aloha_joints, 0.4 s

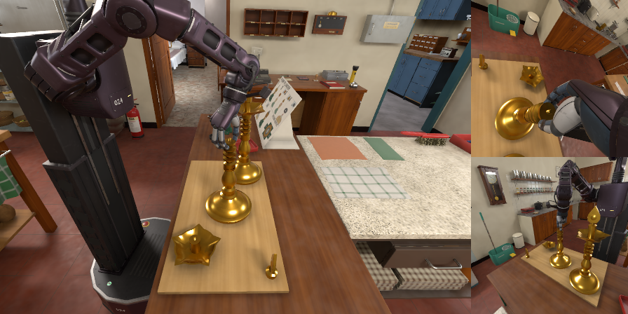R joints 125 10 -146 82 135 -81 170, 506 -121 1088, 15 17 -97, -62 -75 -23, 27, tips 11 20 104, 20 57 105, 5 64 106, -8 35 47, -18 34 43. Torso joints 736. Base. Camera 591 -657 1395, -10 83 -55, 99 15 3
[2.183, 0.175, -2.544, 1.424, 2.356, -1.417, 2.962, 0.34, 0.011, 0.020, 0.104, 0.020, 0.057, 0.105, 0.005, 0.064, 0.106, -0.008, 0.035, 0.047, -0.018, 0.034, 0.043, 0.736, 0.000, 0.000, 0.000]

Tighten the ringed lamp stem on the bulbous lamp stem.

[2.185, 0.179, -2.537, 1.431, 2.340, -1.410, 2.931, 0.16, 0.012, 0.026, 0.103, 0.020, 0.054, 0.105, 0.005, 0.059, 0.105, -0.008, 0.036, 0.047, -0.018, 0.035, 0.043, 0.736, 0.000, 0.000, 0.000]
